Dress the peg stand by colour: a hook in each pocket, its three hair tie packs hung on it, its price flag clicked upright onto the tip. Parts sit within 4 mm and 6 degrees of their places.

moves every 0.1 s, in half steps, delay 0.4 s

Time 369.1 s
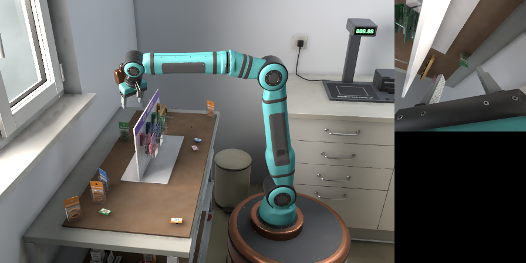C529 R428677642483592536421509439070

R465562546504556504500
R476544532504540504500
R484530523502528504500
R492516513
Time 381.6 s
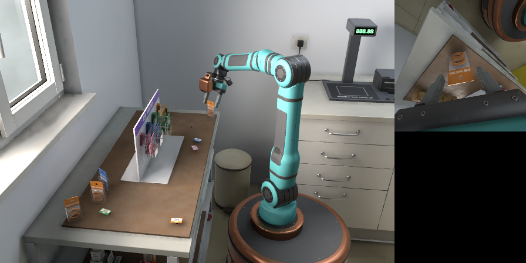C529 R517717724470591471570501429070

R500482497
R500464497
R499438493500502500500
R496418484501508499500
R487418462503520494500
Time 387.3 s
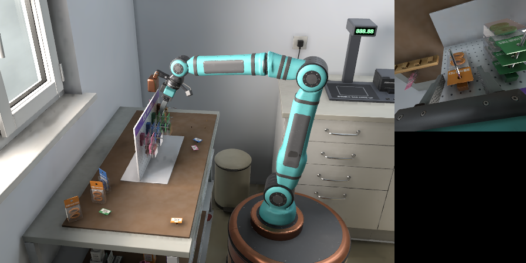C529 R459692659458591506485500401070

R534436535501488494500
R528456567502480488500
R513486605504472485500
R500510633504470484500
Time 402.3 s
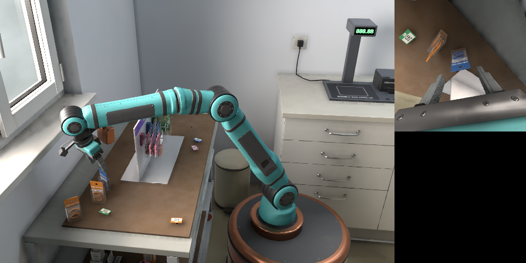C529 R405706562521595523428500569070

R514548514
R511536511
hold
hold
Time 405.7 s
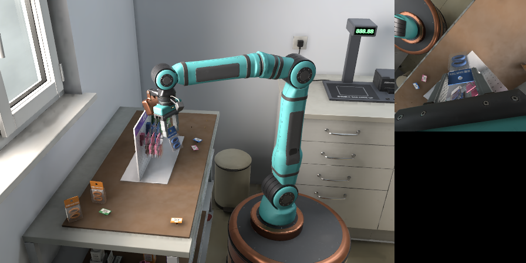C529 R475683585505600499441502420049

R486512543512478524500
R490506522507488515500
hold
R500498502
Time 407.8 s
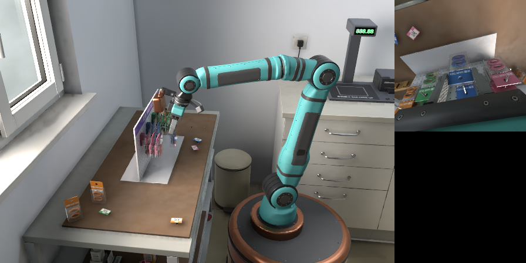C529 R472692608470595505485500401049

R476500504
R486502502
hold
hold
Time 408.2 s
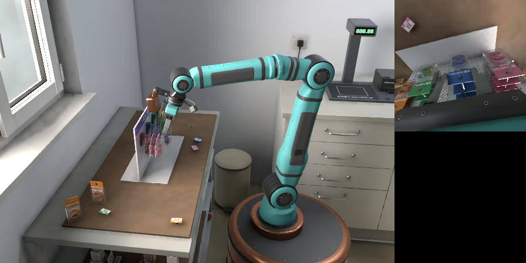C529 R466692609470595505485500401049

hold
R502496502500498500521
hold
hold
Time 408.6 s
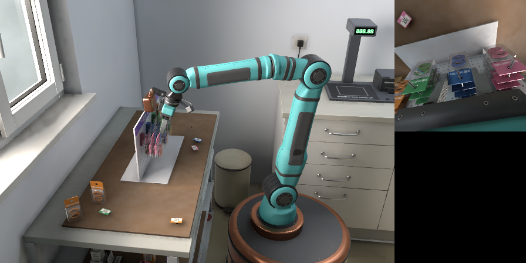C529 R463692609470595505485500401049

R502498500
hold
hold
R508484499
R514466498
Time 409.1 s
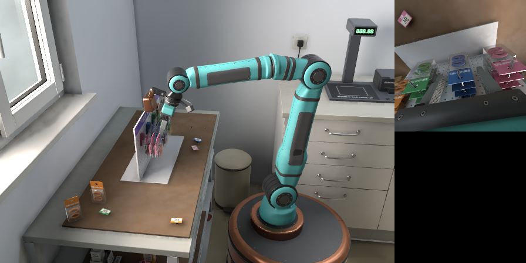C529 R463692610470595504486500401070

R521438493500502500500
R524420486500506498500
R515422467499516492500
R501438443498526486500
R480462412496538480500
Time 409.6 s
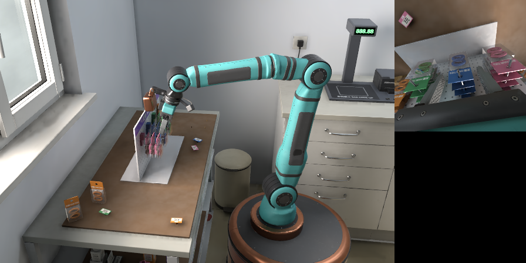C529 R464691609470595504486500401070

R464482387497546476500
R449498373499554473500
R440510369501558474500
R430522376503562479500
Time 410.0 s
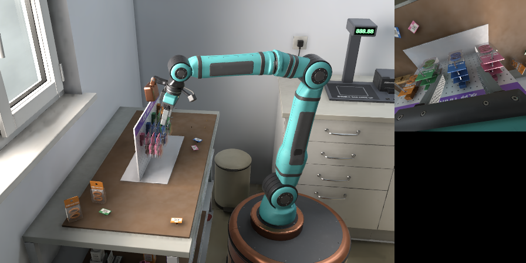C529 R467678605473596506478500402070

R422530383507566484500
R414540397511570492500
R407546409517570499500
R400552419520570505500
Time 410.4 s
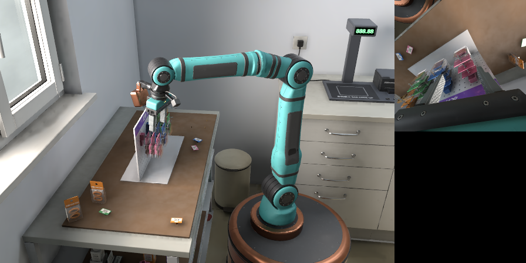C529 R460676588488599510455503411070

R396556426521568509500
R393562430522568513500
R390564433524566515500
R392564438522562516500
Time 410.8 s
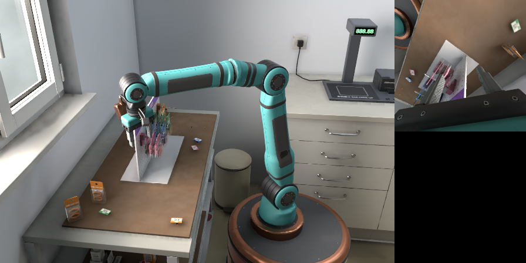C529 R444683566502598519421513440070

R398560444521558517500
R411554452518550516500
R428544459515542515500
R447532470512530512500
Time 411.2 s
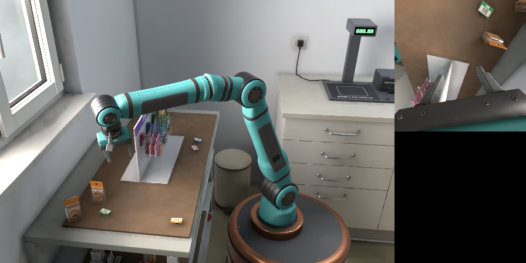C529 R426693553506595530403513478070

R464520481509522509500
R481510493
hold
hold
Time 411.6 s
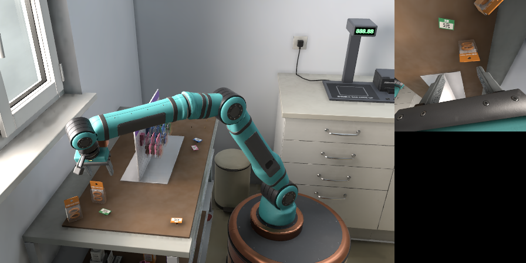C529 R411702545508592538400506507070

hold
hold
hold
R502496502
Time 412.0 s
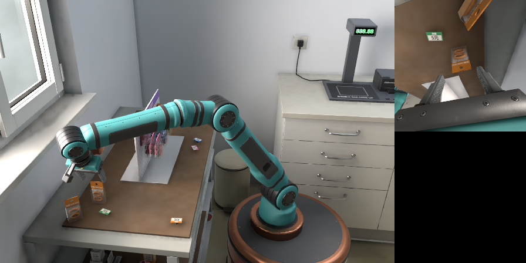C529 R404706542508591542402500519070

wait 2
R504510509
R503524516
R503540524
R505548525
R507544523
R505532517
R504516509
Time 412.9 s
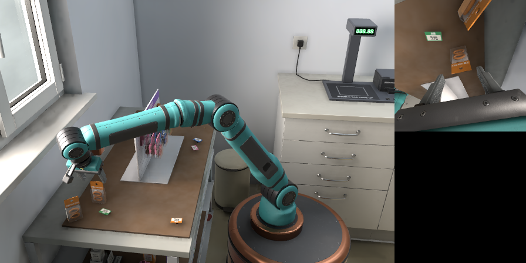C529 R404708543508591542402500519070

R503506505
hold
hold
R502496502500500500477
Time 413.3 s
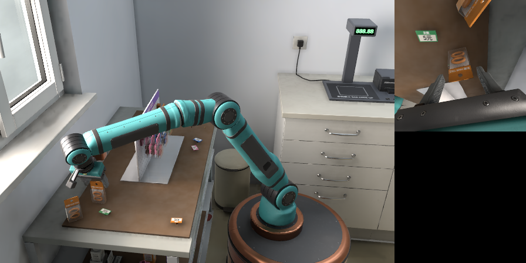C529 R405716546508591541402500519070

hold
hold
hold
hold
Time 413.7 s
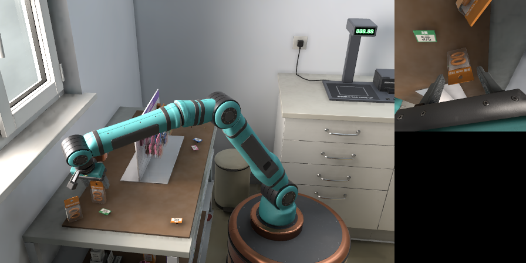C529 R405717547508591541402500519070

hold
R502482502
R504462501
R511430504498498498500
R524406509493492495500
R553396522485480487500
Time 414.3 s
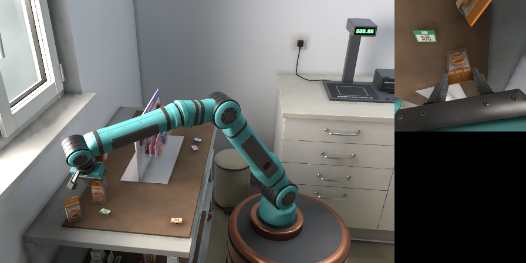C529 R405717547508591542402500519049

R583398533476470480500
R610408544470460474500
R624416550465456475500
R630424553463452475500
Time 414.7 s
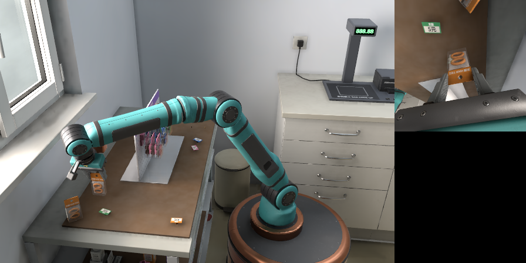C529 R407706547509591540401502517049

R632430557463454478500
R631436562462454479500
R634440565461454482500
R630448574461454484500
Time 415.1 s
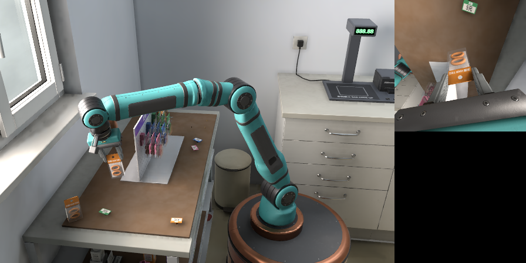C529 R425691555514595526402517492049

R630456580462454487500
R621468595467454495500
R610478605470454503500
R596492617476452510500
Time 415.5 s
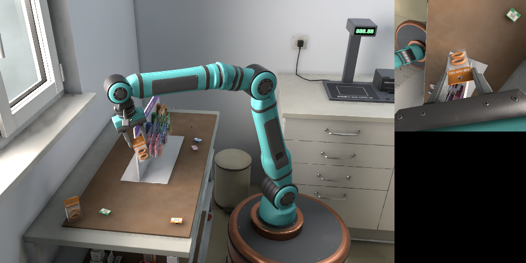C529 R447680565521597509411523461049

R585506627483452517500
R571518637491454524500
R561526642494456529500
R550530647500458533500
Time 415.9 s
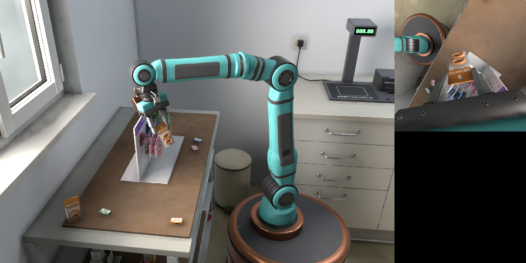C529 R467675581523597495426514434049

R538534649506460537500
R529536651510462540500
R521538652514464544500
R511536649519468546500
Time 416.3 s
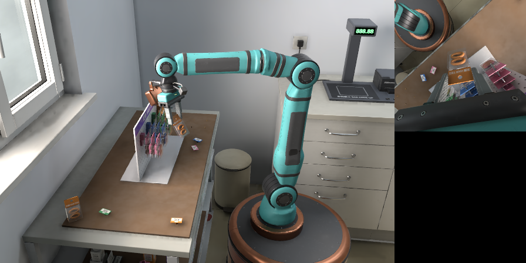C529 R479679604511599493446500416049

R502532643520470546500
R495526626520476542500
R490520605519480538500
R489514576515486529500
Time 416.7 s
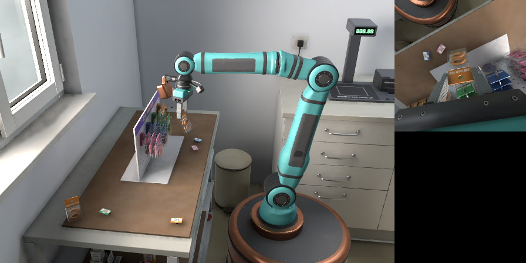C529 R483686630489599497467494406049

R492508551513490522500
R495502529
hold
hold
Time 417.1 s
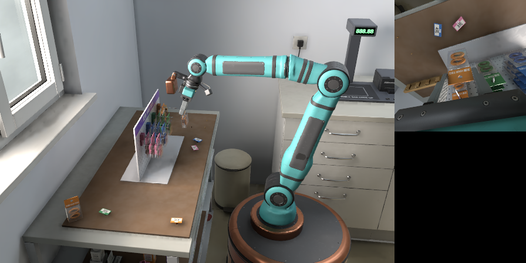C529 R483690650465594504482497402049

R500498500
hold
hold
hold
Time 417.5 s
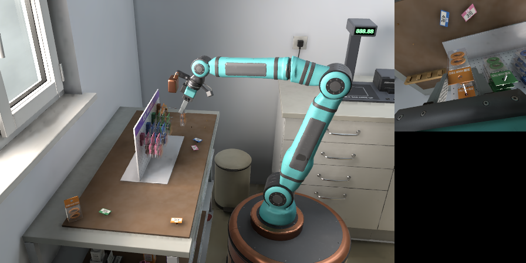C529 R482691655459591506485500401049

hold
R500498498
hold
hold
R502498498
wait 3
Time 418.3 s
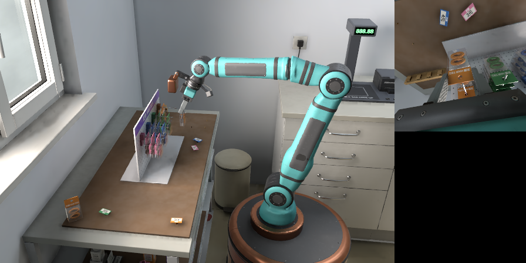C529 R481691655459591507485500401049

R490500502
R479500505498498502500
R469500507
R465498507
R462496506
R456496506
R453496507
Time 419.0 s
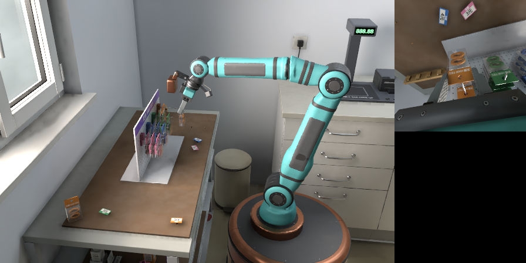C529 R480692655458591506485500401049

R453494507
R458498506
R470500504
R484500502
